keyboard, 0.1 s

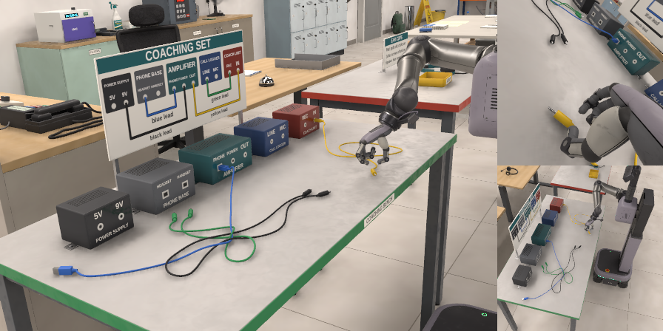R 316 524 1418, 0 97 -26, -100 0 -1, 12, tips 14 22 91, 14 57 92, 5 36 62, -8 34 55. Base. Camera 546, -2 34 94, 100 6 0

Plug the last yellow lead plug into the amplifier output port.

> f4 s1
